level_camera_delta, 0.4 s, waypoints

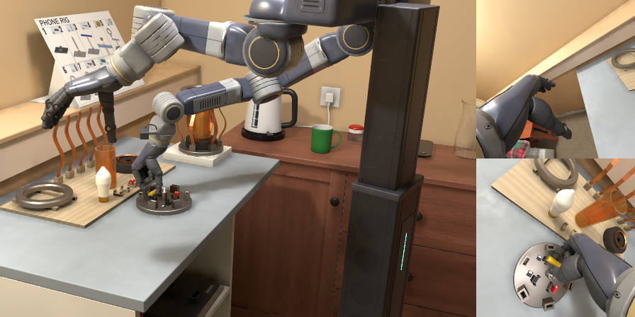R -201 601 1472, 33 93 -14, -87 36 34, 4, tips 15 36 123, 15 65 126, 7 45 65, -10 42 58, -21 41 52. L -283 315 1072, -20 98 2, 97 20 -11, 96, tips 15 12 123, 21 -106 124, 4 -106 125, -13 -107 122, -28 -104 102. Base. Camera 637, 1 32 95, 100 -4 0

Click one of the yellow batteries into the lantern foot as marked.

R499488501500498501504t500499501i499508501m500500501r500500500l501500500 L500500500500500500500 B500500500
